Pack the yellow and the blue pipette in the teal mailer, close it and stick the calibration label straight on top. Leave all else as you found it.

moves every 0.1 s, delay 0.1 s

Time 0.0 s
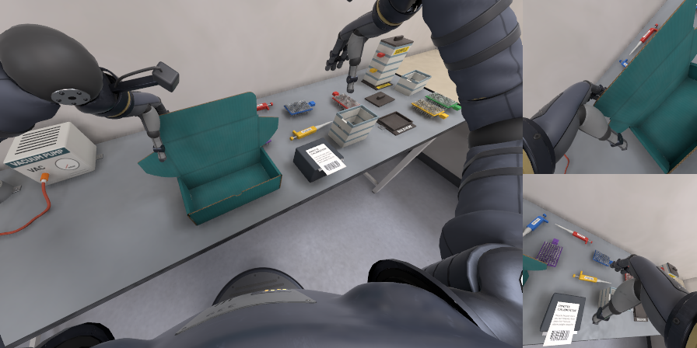C554 R554552360500600500484500599096t515488623i521606624m504606625r487607622l472604602e613552303 L448569325500600500516500401096t515512623i521394624m504394625r487393622l472396602e379543271

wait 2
R498500500500500501500
R494499500500501503500
R491499499500502505500e500497500
R487499499499502508500e500497500
R484498499499502510500e500498500
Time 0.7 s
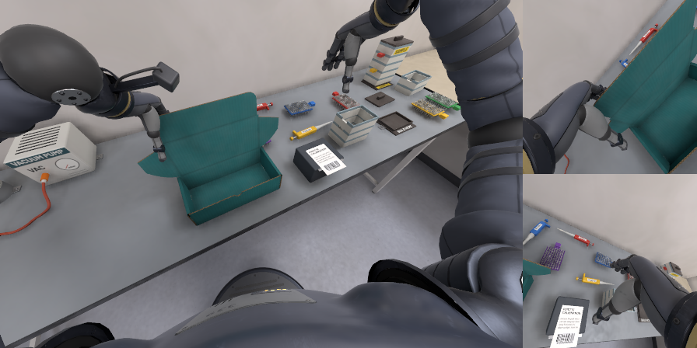C554 R551552360494600500486499599096t515488623i521606624m504606625r487607622l472604602e613552303 L448570325500600500516500401096t515512623i521394624m504394625r487393622l472396602e379543271

R481498498498503512500e499498501
R478497497497504514500e499497501
R474496496496505516500e501497500
R471495495495505518500e500496501
R470494494493506520500e500498501
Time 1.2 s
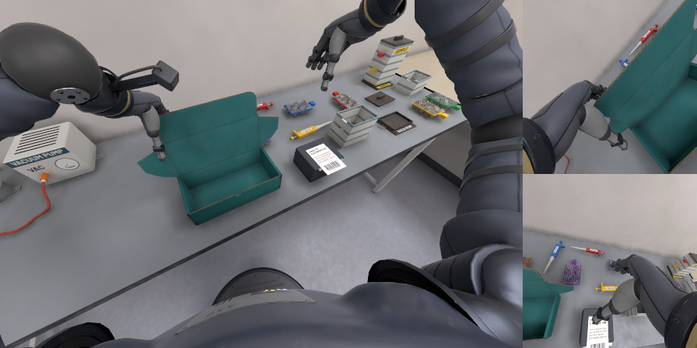C554 R538550359469595496493502600096t515488623i521606624m504606625r487607622l472604602e613550303 L448569325500600500516500401096t515512623i521394624m504394625r487393622l472396602e379543271

R469492492491506522500e500497501
R467490491489507523500e500495500 Le500500500
R466489489486508524500e500495500
R466487488484509526500e499495500
R467485488481509527500e501495499
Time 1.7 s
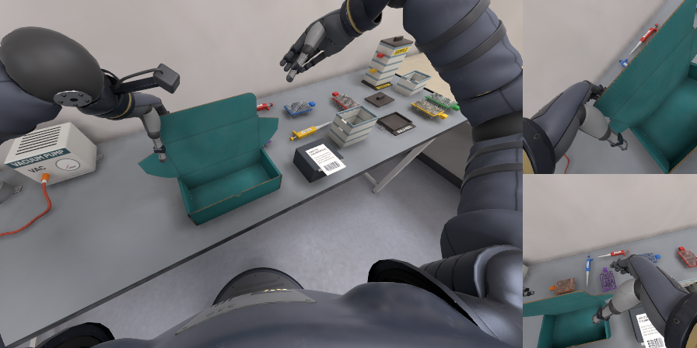C554 R518544353431571486502521598096t515488623i521606624m504606625r487607622l472604602e612549304 L448570325500600500516500401096t515512623i521394624m504394625r487393622l472396602e379543271

R469483487477509527500e500496500
R470481487474510527500e498493501
R472480488471510527500e500495500
R475478489468510528500e501495499
R478478491465510527500e499493500
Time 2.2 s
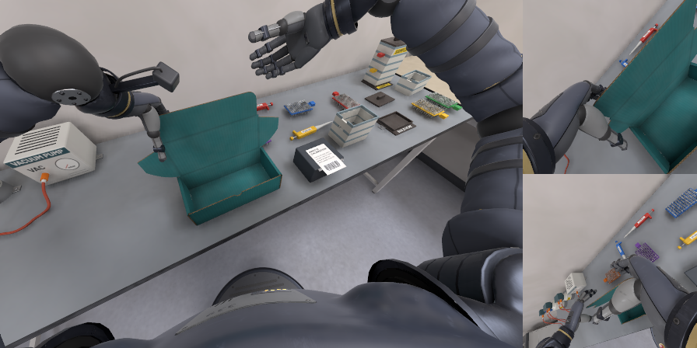C554 R500532347403518481496564577096t515488623i521606624m504606625r487607622l472604602e612545304 L448569325500600500516500401096t515512623i521394624m504394625r487393622l472396602e379543271

R481479493463510526500e499493500
R484480495460509526500e499495500
R487481497458509525500e499495500
R490482501456508524500e499494500
R492485503455507524500e500493499
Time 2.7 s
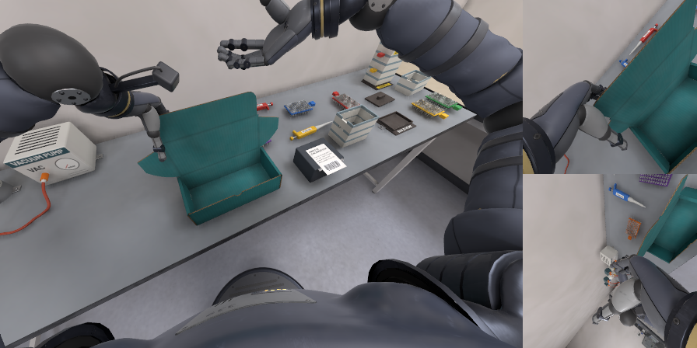C554 R491518345408462508464592519096t515488623i521606624m504606625r487607622l472604602e611541304 L448569325500600500516500401096t515512623i521394624m504394625r487393622l472396602e379543271

R495488506454507523500e500494499
R497490508453506522500e500494499
R498493509453505522500e500493499
R500496511454504522500
R501498512455504523500
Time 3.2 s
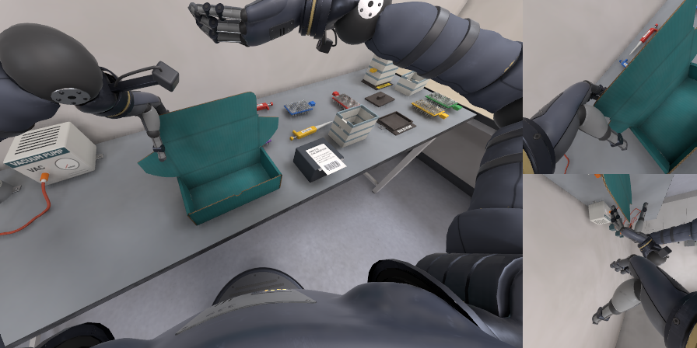C554 R490512351432455558428553456096t515488623i521606624m504606625r487607622l472604602e611537304 L448569325500600500516500401096t515512623i521394624m504394625r487393622l472396602e379543271

R502500513455504522500
R503502513457503522500
R505504512459503522500e500496499
R506506513460503522500e500493498
R506505513463504522500e499494499
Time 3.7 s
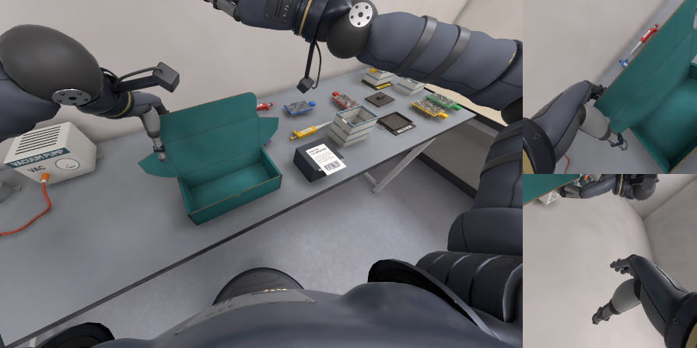C554 R492515360450491586418475449096t515488623i521606624m504606625r487607622l472604602e611535303 L448570325500600500516500401096t515512623i521394624m504394625r487393622l472396602e379543271

R507506513465504522500e499495499
R508507512468504521500e501495498
R508507511471504520500e499495499
R508507511473504519500e500495499
R508507511476505518500e500496499
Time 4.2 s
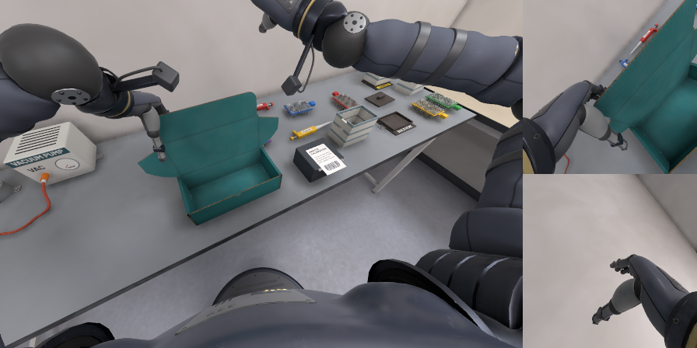C554 R497520367452525584437423487096t515488623i521606624m504606625r487607622l472604602e611532303 L448569325500600500516500401096t515512623i521394624m504394625r487393622l472396602e379543271

R509506510479505517500e499496499
R508507508481504516500e499496499
R508506507484504514500e500496499
R507505506487504512500e500497499
R507504506489504510500e500498499
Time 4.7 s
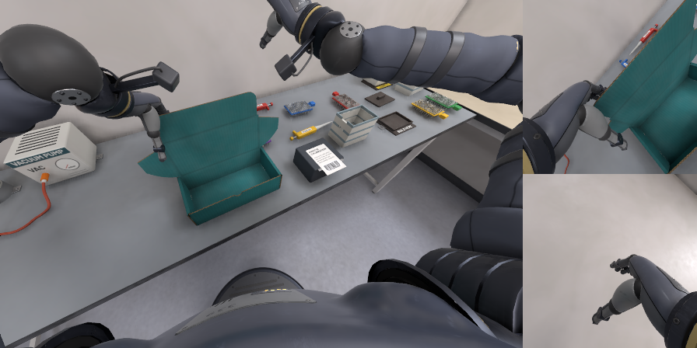C554 R501524371449539576464409523096t515488623i521606624m504606625r487607622l472604602e611530302 L448570325500600500516500401096t515512623i521394624m504394625r487393622l472396602e379543271

R505504505491503508500e501498499
R504503504493502506500e499498500
R503502502496502504500e500499500
R502501501498501502500
R500500500
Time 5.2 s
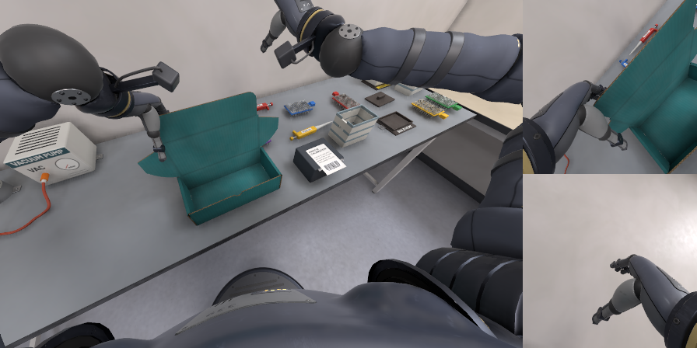C554 R503526373447542573477409536096t515488623i521606624m504606625r487607622l472604602e611529302 L448569325500600500516500401096t515512623i521394624m504394625r487393622l472396602e379543271

hold
hold
L500488500
L500475500
L500471499
L501473499
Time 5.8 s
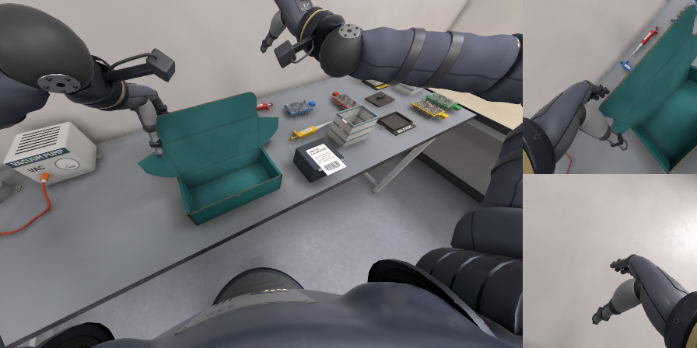C554 R503526373447543573477410536096t515488623i521606624m504606625r487607622l472604602e611529302 L448564325500600500516500401096t515512623i521394624m504394625r487393622l472396602e380541272

L500484500
L500495500
hold
hold
L500499500
R500495500e500495500 L500495500e500494499
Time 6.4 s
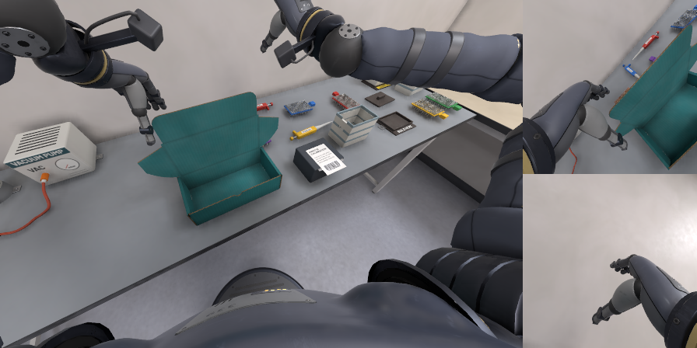C554 R503526373447543573477410536096t515488623i521606624m504606625r487607622l472604602e611529302 L448557324500600500516500401096t515512623i521394624m504394625r487393622l472396602e381537273

R500488500e500487500 L500488500e500486499
R500480499e500480500 L500480500e500480499
R500475499e500477500 L500475499e501477500
R500473500e500476500 L500473499e501477501
R500475500e500477500 L500475500e500477500
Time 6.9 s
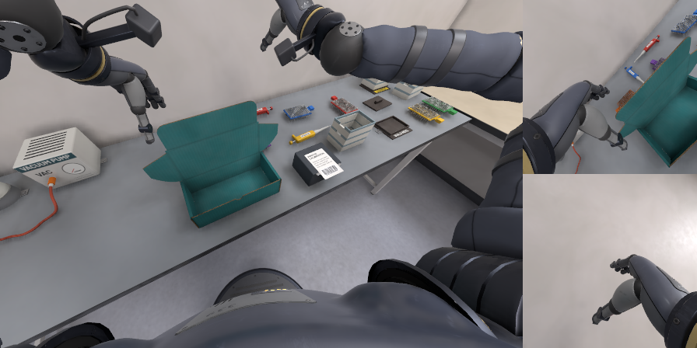C554 R503525373447543573477410536096t515488623i521606624m504606625r487607622l472604602e610528302 L448556324500600500516500401096t515512623i521394624m504394625r487393622l472396602e381536273

R500478500e500478500 L500479500e500478500
R500480500e500479500 L500481500e499479499
R501485500e500482501 L500485500e499482499
R500493499e500490501 Le499490499
R500499500 L500499500
